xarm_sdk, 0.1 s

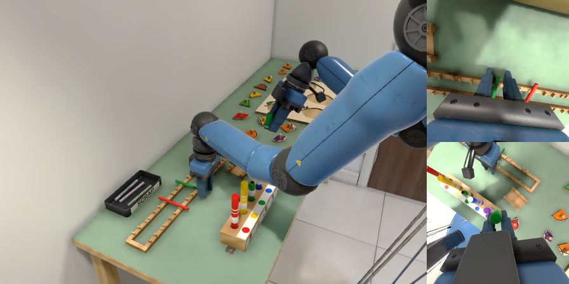R 515 -7 199, 17 43 -89, 93 -37 0, 17. L 580 192 22, 3 2 -100, -40 92 0, 26. Base. Camera -61 659 707, 66 -52 -54, -62 -78 -1
right.set_servo_cartesian([515.1, -6.6, 199.3, 179.9, -27.6, 68.3])
right.set_gripper_position(155)
left.set_servo_cartesian([579.9, 191.9, 22.4, 179.8, 1.8, -156.4])
left.set_gripper_position(237)
base.move(0.0, 0.0, 0.0)

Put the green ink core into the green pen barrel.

right.set_servo_cartesian([514.8, -6.6, 199.5, 179.9, -27.5, 68.5])
right.set_gripper_position(4)
left.set_servo_cartesian([580.2, 191.6, 22.0, 179.8, 1.9, -156.4])
left.set_gripper_position(65)
base.move(0.0, -0.1, 0.0)
